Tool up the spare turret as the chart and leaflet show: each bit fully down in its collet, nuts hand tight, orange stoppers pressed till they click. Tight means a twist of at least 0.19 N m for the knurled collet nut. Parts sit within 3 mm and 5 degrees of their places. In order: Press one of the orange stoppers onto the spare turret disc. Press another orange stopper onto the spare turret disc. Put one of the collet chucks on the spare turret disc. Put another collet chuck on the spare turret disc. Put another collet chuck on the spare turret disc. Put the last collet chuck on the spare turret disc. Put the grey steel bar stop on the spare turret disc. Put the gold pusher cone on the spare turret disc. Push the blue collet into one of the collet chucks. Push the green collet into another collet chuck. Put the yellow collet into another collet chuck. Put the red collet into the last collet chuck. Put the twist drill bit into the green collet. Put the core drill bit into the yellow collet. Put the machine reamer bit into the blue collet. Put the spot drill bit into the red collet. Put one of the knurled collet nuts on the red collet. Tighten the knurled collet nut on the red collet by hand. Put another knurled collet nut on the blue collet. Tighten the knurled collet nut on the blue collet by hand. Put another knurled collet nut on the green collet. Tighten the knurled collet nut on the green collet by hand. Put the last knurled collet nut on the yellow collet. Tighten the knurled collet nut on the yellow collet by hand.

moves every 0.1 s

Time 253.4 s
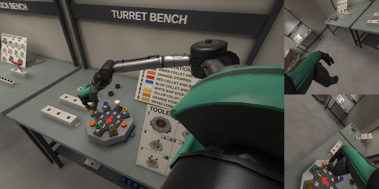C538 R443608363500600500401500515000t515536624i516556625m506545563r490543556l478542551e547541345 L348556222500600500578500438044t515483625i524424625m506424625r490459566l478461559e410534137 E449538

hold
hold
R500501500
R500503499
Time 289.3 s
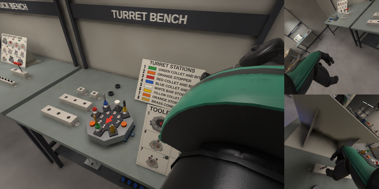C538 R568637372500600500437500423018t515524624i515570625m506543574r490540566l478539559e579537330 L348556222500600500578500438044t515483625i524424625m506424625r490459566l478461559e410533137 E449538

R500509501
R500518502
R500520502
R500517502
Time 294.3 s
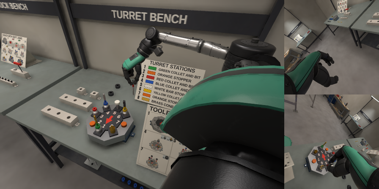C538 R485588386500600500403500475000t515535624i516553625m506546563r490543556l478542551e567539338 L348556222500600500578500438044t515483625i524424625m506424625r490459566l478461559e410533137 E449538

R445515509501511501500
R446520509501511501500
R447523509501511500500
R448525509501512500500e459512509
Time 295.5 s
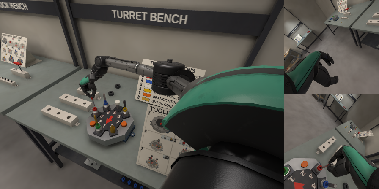C538 R431615395500600499401500515000t515535624i516553625m506546563r490543556l478542551e520555342 L348556222500600500578500438044t515483625i524424625m506424625r490459566l478461559e410533137 E449538

hold
hold
hold
hold
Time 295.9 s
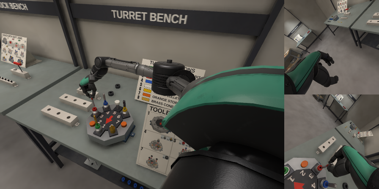C538 R431615395500600500401500515000t515535624i516553625m506546563r490543556l478542551e520555342 L348556222500600500578500438044t515483625i524424625m506424625r490459566l478461559e410533137 E449538

hold
R500502500
R499504499
R499505499
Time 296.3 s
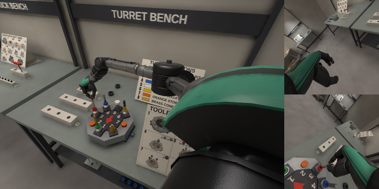C538 R430616395500600500401500515000t515535624i516553625m506546563r490543556l478542551e519555342 L348556222500600500578500438044t515483625i524424625m506424625r490459566l478461559e410533137 E449538

R499505499
R499505499
R499505499t502512496
R500504500
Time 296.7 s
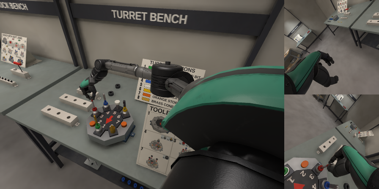C538 R430618395500600500401500515000t515535624i516553625m506546563r490543556l478542551e519556342 L348556222500600500578500438044t515483625i524424625m506424625r490459566l478461559e410533137 E449538

R500502500
R500502500
hold
R500502500
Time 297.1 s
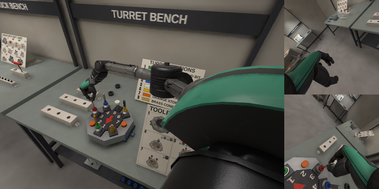C538 R430619395500600500401500515000t515536624i516553625m506546563r490543556l478542551e518557342 L348556222500600500578500438044t515483625i524424625m506424625r490459566l478461559e410533137 E449538

R500502500
R501503500
R501504500
R500505500
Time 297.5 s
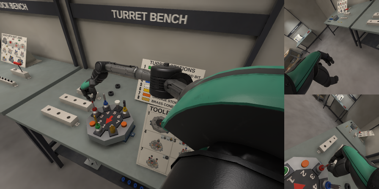C538 R430621395500600500401500515000t515536624i516553625m506546563r490543556l478542551e518557341 L348556222500600500578500438044t515483625i524424625m506424625r490459566l478461559e410533137 E449538

R500505500
R500505500
R500506500
R500506499
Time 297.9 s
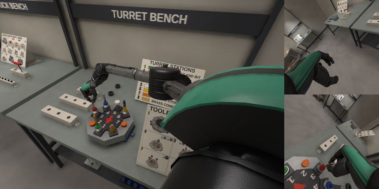C538 R430623395500600500401500515000t515536624i516553625m506546563r490543556l478542551e517559341 L348556222500600500578500438044t515483625i524424625m506424625r490459566l478461559e410533137 E449538

R500506499
R500505500
R500505500
R500505500
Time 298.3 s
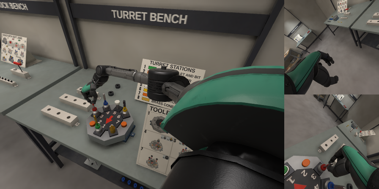C538 R430625395500600500401500515000t515536624i516553625m506546563r490543556l478542551e516560340 L348556222500600500578500438044t515483625i524424625m506424625r490459566l478461559e410533137 E449538

R500506500
R500506500
R500506500
R500505500
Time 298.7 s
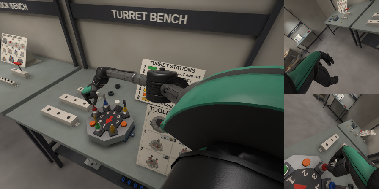C538 R430628395500600500401500515000t515536624i516553625m506546563r490543556l478542551e515561339 L348556222500600500578500438044t515483625i524424625m506424625r490459566l478461559e410533137 E449538

R500505500
R500505500
R500505500
R500504500
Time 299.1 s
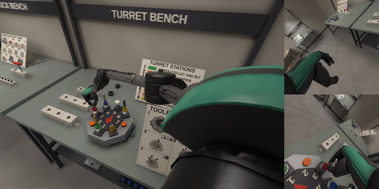C538 R430630395500600500401500515000t515536624i516553625m506546563r490543556l478542551e514561339 L348556222500600500578500438044t515483625i524424625m506424625r490459566l478461559e410533137 E449538

R500504500
R500500500
R500499500
hold
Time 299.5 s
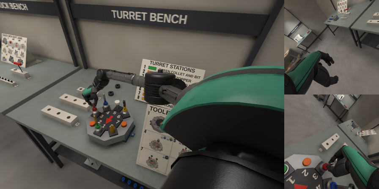C538 R430630395500600500401500515000t515536624i516553625m506546563r490543556l478542551e514562339 L348556222500600500578500438044t515483625i524424625m506424625r490459566l478461559e410533137 E449538

hold
hold
hold
Rt501508498i501493498
Rt500502500i500498500
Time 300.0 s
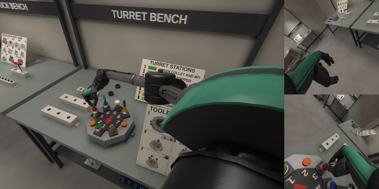C538 R430630395500600500401500515000t515536624i516554625m506546563r490543556l478542551e514562339 L348556222500600500578500438044t515483625i524424625m506424625r490459566l478461559e410533137 E449538

Rt500499500i500501500
Rt500499500
Rt500498499i500502499
Rt501498500i500503500
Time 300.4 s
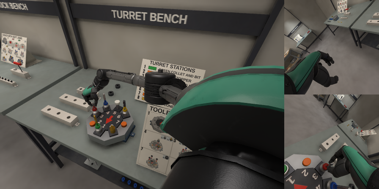C538 R430630395500600500401500515002t515533624i516555625m506545563r490543556l478542551e514562339 L348556222500600500578500438044t515483625i524424625m506424625r490459566l478461559e410533137 E449538

Rt501493500i499510500m500500502r500499502l500499501
Rt500489500i499514500m500498506r501496504l500500503
Rm500499504r500499505l500499503
Rt499496500m500499507r500499503l501498506
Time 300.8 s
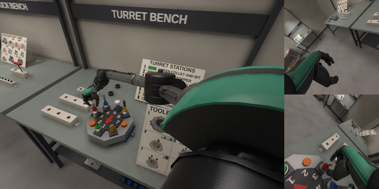C538 R430630395500600500401500515019t515523624i515569625m506544568r490541560l478541554e514562339 L348556222500600500578500438044t515483625i524424625m506424625r490459566l478461559e410533137 E449538

Rm500500505r500501505
Rm500500505l500500503
R500496500l500500502
R500485500m500500502r500500502
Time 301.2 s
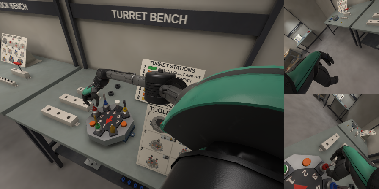C538 R430629395500600500401500515019t515523624i515570625m507544573r490541564l478540558e514561339 L348556222500600500578500438044t515483625i524424625m506424625r490459566l478461559e410533137 E449538

R500476500
R500475500r500499501l501500501
R500481500r500499501
R500490500
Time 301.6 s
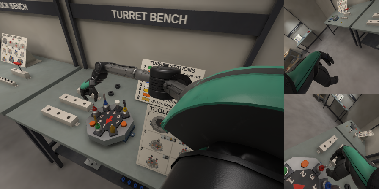C538 R430620395500600500401500515019t515524624i515570625m507544574r490540566l479539560e517558341 L348556222500600500578500438044t515483625i524424625m506424625r490459566l478461559e410533137 E449538

R500497500
R500500500
hold
Ri500501500
Rt500495502i500507502m499500507
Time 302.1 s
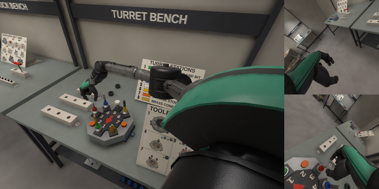C538 R430620395500600500401500515019t515523624i515571625m507544574r490540566l479539560e517558341 L348556222500600500578500438044t515483625i524424625m506424625r490459566l478461559e410533137 E449538

Rt500483502i502517502m498507527
Rt500472500i505527500m497531545
Rt501470497i505528497m499555542
Ri506519497m499550523
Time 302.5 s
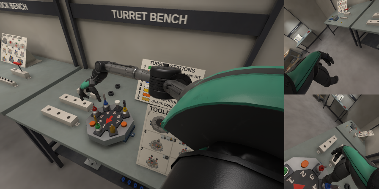C538 R430620395500600500401500515083t515494624i520601625m503582624r490540566l479539560e517558341 L348556222500600500578500438044t515483625i524424625m506424625r490459566l478461559e410533137 E449538

Ri504509498m503535506
Rm502516500
Rt500499500
hold
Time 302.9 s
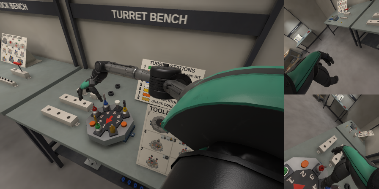C538 R430620395500600500401500515096t515488623i523606624m506606625r490540566l479539560e517558341 L348556222500600500578500438044t515483625i524424625m506424625r490459566l478461559e410533137 E449538

hold
hold
R510487504500502500500t500504501i500493501m500496500
R522475509500503500500t500509501i500487501m500490500
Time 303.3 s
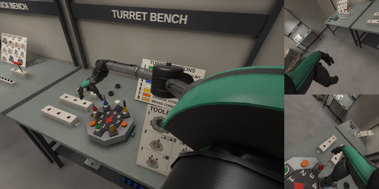C538 R432617396500600500401500517096t515490624i523602625m506605625r490540566l479539560e520557342 L348556222500600500578500438044t515483625i524424625m506424625r490459566l478461559e410533137 E449538

R537474515500506500500t500511501i500486501m500488500
R546482517500508500500t500513500i500488500m500488500
R552490519500512500500t500512500i500488500m501488500
R553494520499514500500t500512500i500496500m501488500e543488500
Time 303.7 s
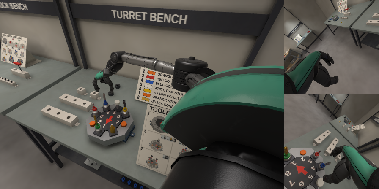C538 R448611402500600501404500528070t515504624i523587625m506591625r490540566l479539560e536553344 L348556222500600500578500438044t515483625i524424625m506424625r490459566l478461559e410533137 E449538

R553496520499514500500t500507500i500495500m500495500
R553497520500512500500t500505500m500495500
R553499519500511500500t500503500m500499500
R554500518500510500500t500501500m500498500
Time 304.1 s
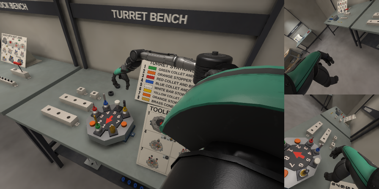C538 R471609410500600500411500545056t515511624i523582625m506583625r490540566l479539560e552549343 L348556222500600500578500438044t515483625i524424625m506424625r490459566l478461559e410533137 E449538

R555502516500510500500t500503500i500498500m500498500
R555504513500510500500t499500500i501500500m500499500
R555507509500511500500
R555509505500511500500t500499500
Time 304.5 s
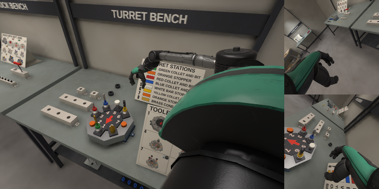C538 R494611416500600501418499558054t515513624i524581625m506582625r490540566l479539560e564544338 L348556222500600500578500438044t515483625i524424625m506424625r490459566l478461559e410533137 E449538

R556512501500511500500
R555515497499511500500
R553518492499510500500
R552520488500510500500
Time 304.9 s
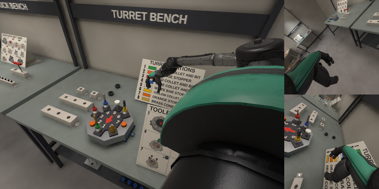C538 R516618415499600500428500570055t515512624i524582625m506582625r490540566l479539560e575537333 L348556222500600500578500438044t515483625i524424625m506424625r490459566l478461559e410533137 E449538

R550522485500510499500
R549523482500510499500
R547524480500509500500
R547524479500509500500
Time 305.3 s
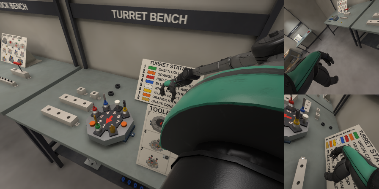C538 R540628407500600501441499580055t515512624i524582625m506582625r490540566l479539560e581530328 L348556222500600500578500438044t515483625i524424625m506424625r490459566l478461559e410533137 E449538

R546525480500510500500
R547526480500511500500
R546526480500513500500
R545526480499514500500
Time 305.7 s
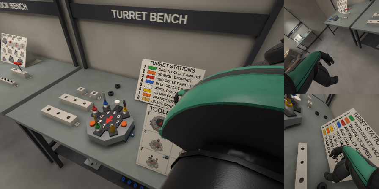C538 R559639399500600501456499590055t515512624i524582625m506582625r490540566l479539560e587530322 L348556222500600500578500438044t515483625i524424625m506424625r490459566l478461559e410533137 E449538

R540525482499511500500
R535523484500506499500
R529522486500503499500
R523522489e510527483
